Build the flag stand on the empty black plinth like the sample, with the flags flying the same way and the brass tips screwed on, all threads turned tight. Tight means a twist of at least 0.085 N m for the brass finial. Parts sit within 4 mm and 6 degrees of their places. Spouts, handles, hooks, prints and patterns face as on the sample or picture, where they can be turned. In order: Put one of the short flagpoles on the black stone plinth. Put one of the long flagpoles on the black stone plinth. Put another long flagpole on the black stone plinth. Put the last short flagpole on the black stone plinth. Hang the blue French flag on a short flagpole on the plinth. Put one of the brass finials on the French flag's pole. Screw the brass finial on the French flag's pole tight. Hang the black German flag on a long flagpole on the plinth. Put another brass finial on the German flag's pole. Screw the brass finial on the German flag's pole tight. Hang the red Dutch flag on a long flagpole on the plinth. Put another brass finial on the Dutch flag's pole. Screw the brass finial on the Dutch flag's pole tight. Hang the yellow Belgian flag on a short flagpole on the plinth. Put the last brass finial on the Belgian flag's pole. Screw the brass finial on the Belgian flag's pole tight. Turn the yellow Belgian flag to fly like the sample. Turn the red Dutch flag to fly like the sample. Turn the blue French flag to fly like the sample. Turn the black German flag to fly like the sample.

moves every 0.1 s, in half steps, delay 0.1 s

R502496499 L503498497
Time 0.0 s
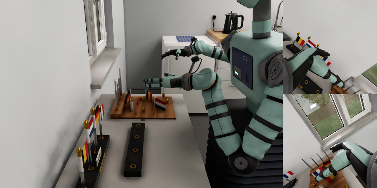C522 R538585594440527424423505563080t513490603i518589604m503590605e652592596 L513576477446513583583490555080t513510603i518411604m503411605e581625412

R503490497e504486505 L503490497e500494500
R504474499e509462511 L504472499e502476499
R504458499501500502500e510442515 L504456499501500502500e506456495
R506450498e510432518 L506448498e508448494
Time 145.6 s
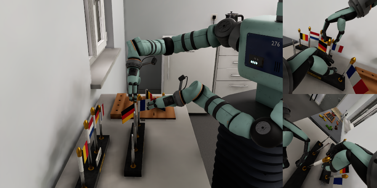C522 R492595474500600501491501400026t513520604i520558605m505559605e531562556 L509608482451553569581500558013t513473604i518448606m504448605e592594405

R503496497500394500500
R503496497500394500500
R503496497501398502500
R503494497503414500500
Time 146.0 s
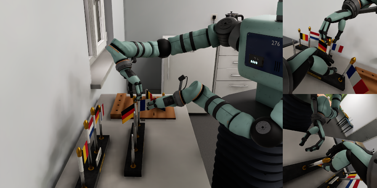C522 R492595473500600499566500425026t513520604i520558605m505559605e524560540 L509608482451553569581500558013t513473604i518448606m504448605e592594405

R502494499503436500500
R503496500501464502500
hold
hold
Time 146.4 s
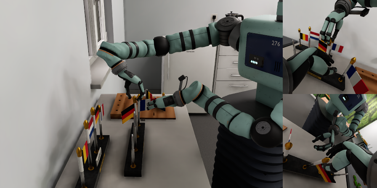C522 R492594473500600499594500465026t513520604i520558605m505559605e521555528 L509608482451553569581500558013t513473604i518448606m504448605e592594405

hold
R503496497t500503500i500497500m500498500
R502498496503502500500t500505500i500494500m500495500
R503498497t500505500
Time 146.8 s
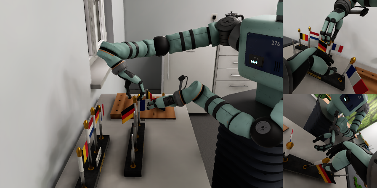C522 R492594473500600500594500465026t513520604i520558605m505558605e521555528 L509608482451553569581500558013t513473604i518448606m504448605e592594405

R504496499501502502500t500504500i500494500m500495500
Rt500504500i500495500m500495500
R503498500500504500500t500504500i500497500m500496500
R503500500500508500500t500503499i500498499m500499499
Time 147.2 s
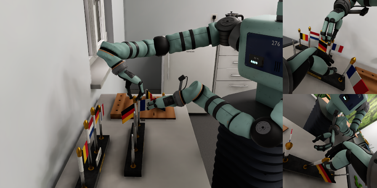C522 R492594473499600501593501464013t513526605i520551606m505552605e521554528 L509608482451553569581500558013t513473604i518448606m504448605e592594405

R503500500500516500500t501508497i499495498m500498498
R506500500500534500500t502514495i499493497m500495497
R507500502498556501500t502516494i498491497m500494497
R505500503498578501500m500493498
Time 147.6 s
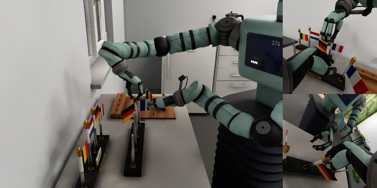C522 R492595473500600501587501451010t512528604i520550605m505551604e522556532 L509608482451553569581500558013t513473604i518448606m504448605e592594405

R505500503500596500500e529532578
R504500502500602500500
R503500500498604501500
R502502499498604501500
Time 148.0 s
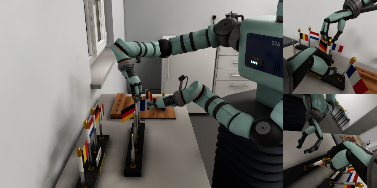C522 R492595474500600502546502411009t512528603i520550605m505550604e527562548 L510608482451553569581500558013t513473604i518448606m504448605e592594405

R503502500498602501500e527496551
R503502500500602503500
R504502499500604503500
R503500497498604501500t504514495e496502493
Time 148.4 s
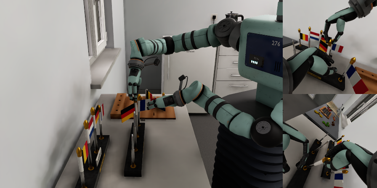C522 R492595474500600502460502408009t512528603i520550605m506550605e533560560 L510607482451553569581500558013t513473604i518448606m504448605e592594405

R503502497498604501500
R502502499498604501500
R502502499500604503500
R503502497501604502500
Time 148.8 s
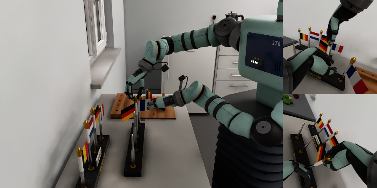C522 R492595474500600500407500463009t512528603i520550605m506550605e530560555 L509608482451553569581500558013t513473604i518448606m504448605e592594405

R503500497501600502500t503511497i499493498m499495498
R502500499501578502500t501504499i500498499m500498499
R502500499503550503500t500499500i500501500m500501500e478464458
R502496499503524500500t500499500
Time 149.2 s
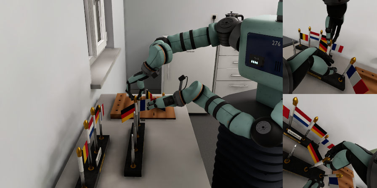C522 R492595474500600500406500533009t512528604i520550605m505550604e524557540 L509608482451553569581500558013t513473604i518448606m504448605e592594405

R502494499502502499500t500498500i499502500m500502500e495482494
R502494496500482500500t500498500i500503500m500503500
R502494496500462500500t500495500i500508500m500506500
R503496497500432500500t501495501m500506501e524546545
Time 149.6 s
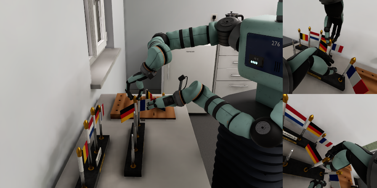C522 R492595473500600501407499537014t512525604i520552605m505553604e522553539 L509608482451553569581500558013t513473604i518448606m504448605e592594405

R503496497500408500500i500504500
R503496500500396500500
R501496502500394500500
R500496500500394500500
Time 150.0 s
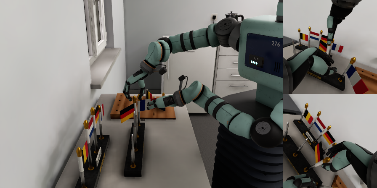C522 R492595473500600501403501474025t513520605i520559605m505558605e528560552 L509608482451553569581500558013t513473604i518448606m504448605e592594405

R502496499500394500500
R502496499499394498500e509504511
R500496500499394498500
R502496499499394498500
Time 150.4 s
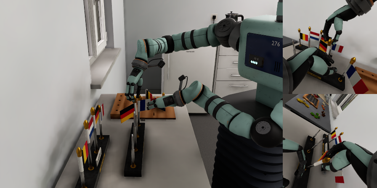C522 R492595473500600502452502412025t513520605i520559605m505558605e532559559 L509608482451553569581500558013t513473604i518448606m504448605e592594405

R502496499499396498500
R500496497500394500500
R503496497500394500500
R503496497502394499500
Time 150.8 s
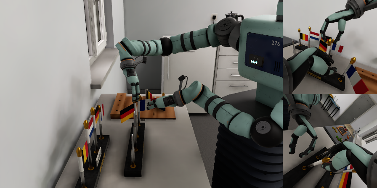C522 R491595473500600501520501402025t513520605i520559605m505558605e528560550 L509608482451553569581500558013t513473604i518448606m504448605e592594405

R503496497503396500500
R503496497501414502500
R504494499501436502500
R503496500503464500500
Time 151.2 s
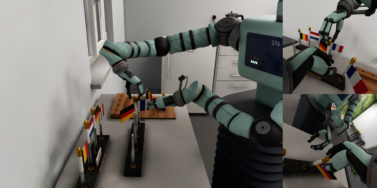C522 R491595473500600500587500450025t513520605i520559605m505558605e522556532 L509608482451553569581500558013t513473604i518448606m504448605e592594405

R503496500
hold
hold
Rt500505500i500497500m500497500
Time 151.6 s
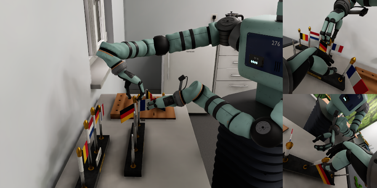C522 R491594473500600501594500465025t513520605i520559605m505558605e521554528 L509608482451553569581500558013t513473604i518448606m504448605e592594405

R506498500498500501500t500507500i500495500m500495500
Rt500507500i500495500m500495500
R503496500501502502500t500506500i500494500m500495500
Rt500501500i500498500m500499500
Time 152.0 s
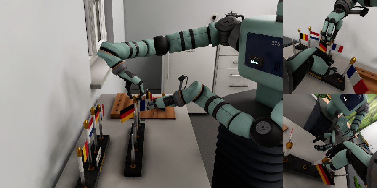C522 R492595473500600500594500465016t513526605i520554605m505554605e521554528 L509608482451553569581500558013t513473604i518448606m504448605e592594405

R504498499500504500500t500506498i499497499m500497499
R504500499500508500500t501513495i499495498m500495497
R503500500500514500500t502518493i499492497m500492496
R504500502500534500500t502516494
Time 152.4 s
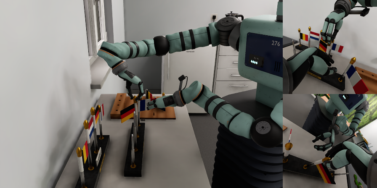C522 R492595473499600501592501461010t513529604i520552605m505552605e521555529 L509608482451553569581500558013t513473604i518448606m504448605e592594405

R506500500498556501500i498492497m499492497
R505500503498578501500
R505500503500596500500
R504502502498602501500
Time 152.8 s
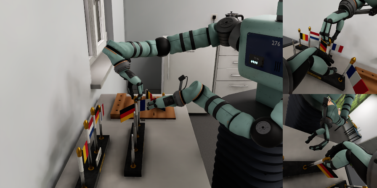C522 R492595473499600501569501428009t512530604i520552605m505551605e524558540 L509608482451553569581500558013t513473604i518448606m504448605e592594405

R503502500498604501500
R503500500497604500500
R503502500497604500500
R503502500498602501500
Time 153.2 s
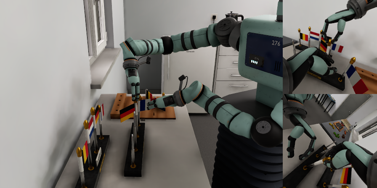C522 R492595474499600501498501400009t512530604i519552605m505551605e531559557 L510608482451553569581500558013t513473604i518448606m504448605e592594405

R504502499498602501500
R503502497498604501500
R503502497498604501500
R502502499498604501500
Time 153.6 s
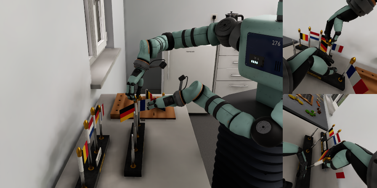C522 R493595474500600501428500431009t512530604i519552605m505551605e532555560 L510608482451553569581500558013t513473604i518448606m504448605e592594405

R502502499500604500500
R502502499501604502500
R502500499501600502500t502511496i499494498m500494498
R503500497501578502500t501504499i500498500m500498500
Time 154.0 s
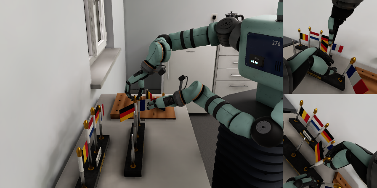C522 R493595474500600500400500502009t512530604i519552605m505551605e526556548 L509608482451553569581500558013t513473604i518448606m504448605e592594405

R503500497503550503500t500499500i500501500m500501500
R502496499501524502500t500499500i500501500m500501500
R502494499500502500500t500498500i500502500m500502500
R500494497502482499500t500498500i500503500m500502500
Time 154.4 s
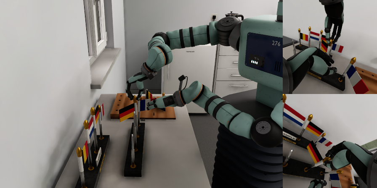C522 R492595474499600500409499542012t512528604i520553605m505553605e522552538 L509608482451553569581500558013t513473604i518448606m504448605e592594405

R502494496503462500500t500494500i500506500m500505500
R503496497500432500500t501494500
R502498499500408500500t501495500i500502500
R503496500500396500500
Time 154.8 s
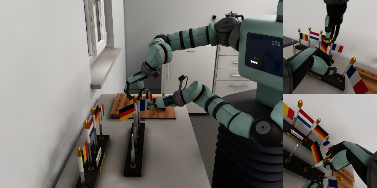C522 R492595473500600500401500513022t512523604i520558605m505557605e525556544 L509608482451553569581500558013t513473604i518448606m504448605e592594405

R503496500500394500500t500498500m501501500
R500496500500394500500e528504552
R502496499500394500500
R502496499499394498500
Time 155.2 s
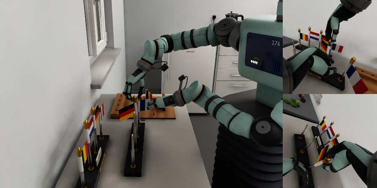C522 R492595473500600502422501438025t513521604i520558605m505558605e531558558 L509608482451553569581500558013t513473604i518448606m504448605e592594405

R500496500499394498500
R500496500499394498500
R502496499499394498500
R502496496500394500500
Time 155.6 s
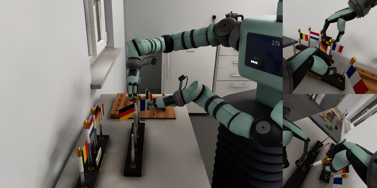C522 R492595474500600501491501400026t513520604i520558605m506559605e531558557 L509608482451553569581500558013t513473604i518448606m504448605e592594405

R502496496500394500500
R503496497500394500500
R504496499501398502500
R504496499503414500500
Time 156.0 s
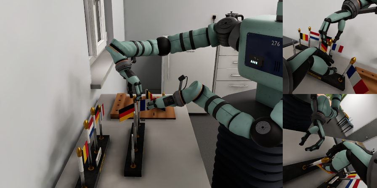C522 R491595473500600500566500425026t513520604i520558605m506559605e524558541 L509608482451553569581500558013t513473604i518448606m504448605e592594405

R503496497503436500500
R502496499501464502500
hold
R504496502
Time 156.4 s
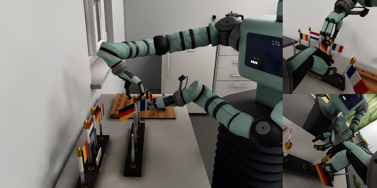C522 R491595473500600499594500465026t513520604i520558605m506559605e521554528 L509608482451553569581500558013t513473604i518448606m504448605e592594405

hold
Rt500502500i500498500m500498500
R506498500503500500500t500507500i500493500m500495500
R507498502t500509500i500496500
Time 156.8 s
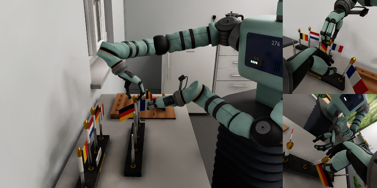C522 R491595473500600500594500465025t513520604i520558605m506558605e521553528 L509608482451553569581500558013t513473604i518448606m504448605e592594405

R504496502500502500500t500504500i500496500m500495500
R504496502500502500500t500503500i500496500m500495500
R503496500500502500500t500499500i500499500m500499500
R504498499500504500500t501506498i500498499m500499499
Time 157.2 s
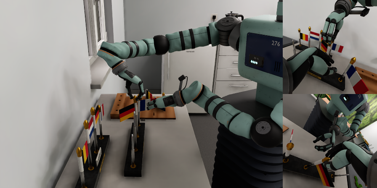C522 R492595474500600501593501464013t513527604i520552605m506552605e521553529 L509608482451553569581500558013t513473604i518448606m504448605e592594405

R504500499500508500500t501513496i499496498m499496498
R503500500501514502500t502517494i499493498m499493497
R504500502501534502500t502514495i499493498
R507500502500556500500i499492497m500493497
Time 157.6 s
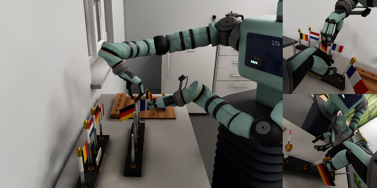C522 R492595474500600501591501458009t512530603i520552605m505552605e521554531 L509608482451553569581500558013t513473604i518448606m504448605e592594405

R508500504498578501500t502513495e522528570
R508500504498596501500e531528584
R505500503498604501500t502514495e535520583
R503500500498604501500
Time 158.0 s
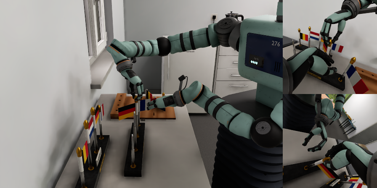C522 R493595474499600501554502416009t512530603i520551604m505551604e526559546 L509608482451553569581500558013t513473604i518448606m504448605e592594405

R502500499498602501500
R502500499498604501500
R504500499498604501500e517486536
R504502499498602501500
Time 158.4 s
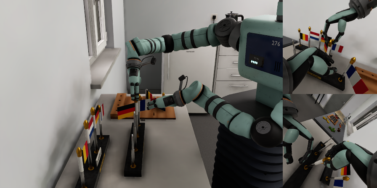C522 R493595475499600502479502402009t512530603i520551604m505551604e532557560 L510608482451553569581500558013t513473604i518448606m504448605e592594405

R503502497498602501500
R503500497498604501500
R502500499500604503500
R502502499501604502500
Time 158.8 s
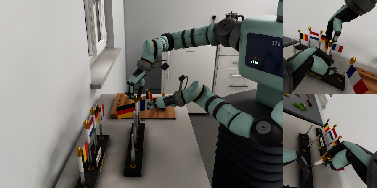C522 R493595475500600501416501446009t512530603i520551604m505551604e531556559 L510608482451553569581500558013t513473604i518448606m504448605e592594405

R503502497501604502500
R502500499501600502500t503511497i499495499m500495498
R502500499503578503500t501504499i500498499m500498499
R502500499503550503500t500499500i500501500m500501500
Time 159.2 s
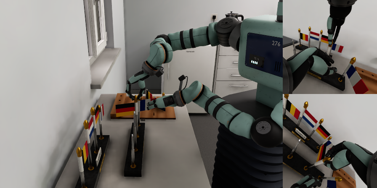C522 R493595475501600500402501520009t512530603i520551604m505551604e524555544 L509608482451553569581500558013t513473604i518448606m504448605e592594405

R502496499501524502500t500499500m500501500
R502494499500502500500t501498500i500502500m500501500
R499494496500482500500t501498500i500503500m500502500e506520508
R498494494500462500500t500496500i500504500m500504500
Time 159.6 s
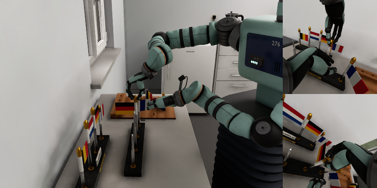C522 R493595474500600501409500541013t511527604i520553605m505553604e522552539 L509608482451553569581500558013t513473604i518448606m504448605e592594405

R500496497502434499500t500496500
R503496500502408499500t500496500m500503500
R503496500500396500500t501496501i500502501
R503496500498394501500m500501501
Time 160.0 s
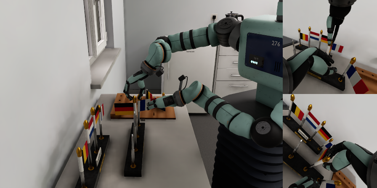C522 R492595474501600501400501504020t512524604i520556605m506557604e527558549 L509608482451553569581500558013t513473604i518448606m504448605e592594405

R503496500500394500500m500501501
R502496499499394498500
R500496497499394498500
R500496500499394498500e497512490
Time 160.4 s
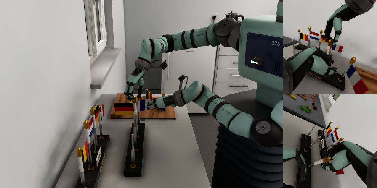C522 R492595474500600502435501424025t512520605i521558605m506558605e532558560 L509608482451553569581500558013t513473604i518448606m504448605e592594405

R502496499499394498500
R502496499499394498500
R502496499500394500500
R503496497502394499500
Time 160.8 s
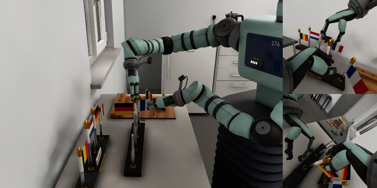C522 R492595474500600501510501401025t512520605i521558605m506558605e530560554 L509608482451553569581500558013t513473604i518448606m504448605e592594405

R505496496502394499500
R503496497502396499500
R503496497501412502500
R503496497501436502500
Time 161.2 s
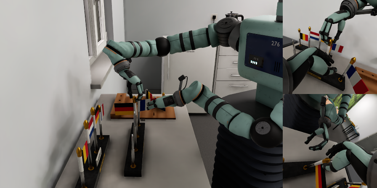C522 R492595474500600500572500431025t512520605i521558605m506558605e522557536 L509608482451553569581500558013t513473604i518448606m504448605e592594405

R503496500503466500500
hold
R504496502501498502500
hold
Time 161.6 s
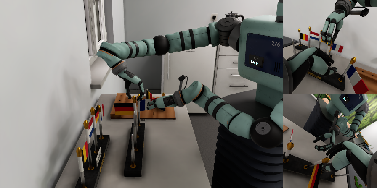C522 R492595474500600501594500465025t512520605i521558605m506558605e521554529 L509608482451553569581500558013t513473604i518448606m504448605e592594405

Rt500504500i499496500m500497500
R503498497t500506500i499494500m500495500
R502498496500500500500i500494500m500494500
Rt500505500i500494500m500494500
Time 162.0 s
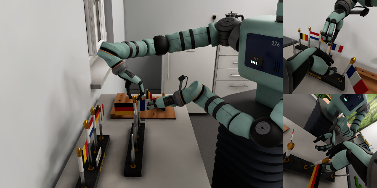C522 R492595474500600501594501465019t512523605i520555606m506556605e521554529 L509608482451553569581500558013t513473604i518448606m504448605e592594405

R503496500500502500500t500501500i500499500m500499500
Rt501506499i499497499m500497499
R504498499500504500500t501513496i499494498m499495497
R504500499500508500500t502518494i499491497m499492496
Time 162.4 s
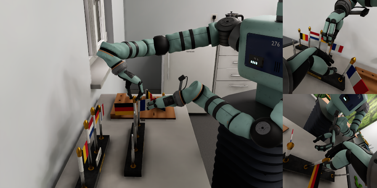C522 R491595474500600501593500464012t513526605i520551606m506552606e521554529 L509608482451553569581500558013t513473604i518448606m504448605e592594405

R503500500500514500500t502516494
R506500500500534500500t502516494i498491497m500492497
R508500501500558500500i498491497
R509500505498580501500
